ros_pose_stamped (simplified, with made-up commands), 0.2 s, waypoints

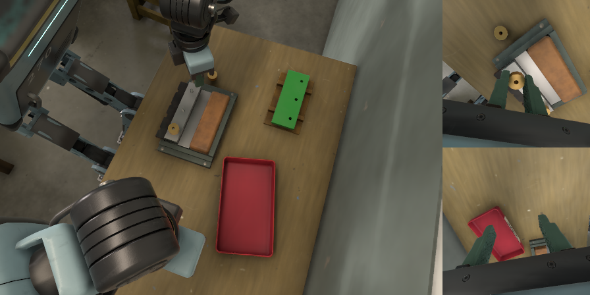R 517 -287 201, 0 0 -100, -100 0 0, 66. L 419 60 92, -1 0 -100, 64 -77 -1, 22. Base. Camera 597 -279 663, -12 32 -94, 94 33 0
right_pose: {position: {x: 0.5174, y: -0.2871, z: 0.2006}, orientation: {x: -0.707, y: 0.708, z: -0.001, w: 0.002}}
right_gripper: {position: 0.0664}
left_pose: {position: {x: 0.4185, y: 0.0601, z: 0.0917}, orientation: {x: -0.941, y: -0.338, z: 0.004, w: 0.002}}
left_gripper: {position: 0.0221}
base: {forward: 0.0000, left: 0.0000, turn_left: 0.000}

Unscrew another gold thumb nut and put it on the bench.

right_pose: {position: {x: 0.5175, y: -0.2870, z: 0.2007}, orientation: {x: -0.707, y: 0.708, z: -0.001, w: 0.002}}
left_pose: {position: {x: 0.4349, y: 0.0768, z: 0.0883}, orientation: {x: -0.992, y: -0.128, z: 0.005, w: -0.002}}
left_gripper: {position: 0.0000}
base: {forward: -0.0001, left: 0.0001, turn_left: 0.000}
